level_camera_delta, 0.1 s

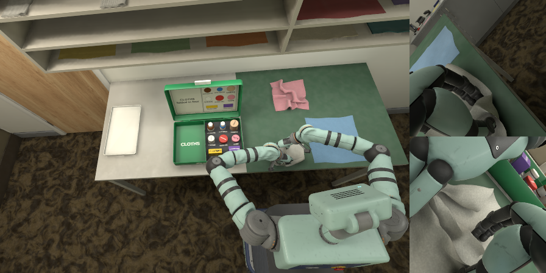R 346 1196 422, -1 100 0, -100 -1 -4, 48, tips 12 5 105, 17 61 104, 4 69 104. L 348 1197 339, 1 100 0, -100 1 -4, 25, tips 13 -26 103, 17 -59 105, 4 -68 105. Base. Camera 1209, -7 92 39, 100 7 0

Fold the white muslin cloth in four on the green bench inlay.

R500503500500500501467t502524497i499490498m500492500 L501503500500500500487t500496499i500506498m500509499 B500500500
